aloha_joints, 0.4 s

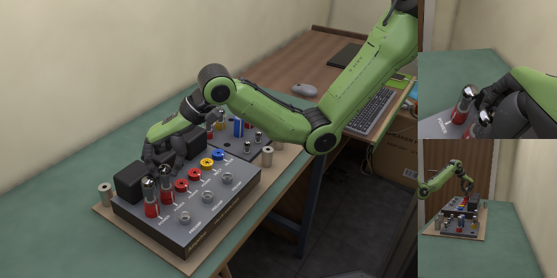R joints 27 1 101 -88 18, 611 -158 153, 8 16 -98, 97 -26 4, 21, tips 15 27 124, 24 64 126, 6 63 125, -10 43 56. Torso joints 754. Base. Camera 635 435 653, -17 -80 -58, -98 21 -1
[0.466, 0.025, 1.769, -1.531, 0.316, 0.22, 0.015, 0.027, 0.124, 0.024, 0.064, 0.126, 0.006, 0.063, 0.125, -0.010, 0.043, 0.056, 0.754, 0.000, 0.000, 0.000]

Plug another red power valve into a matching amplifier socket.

[0.451, 0.025, 1.745, -1.498, 0.316, 0.05, 0.018, 0.058, 0.112, 0.021, 0.048, 0.119, 0.005, 0.048, 0.118, -0.010, 0.043, 0.056, 0.754, 0.000, 0.000, 0.000]
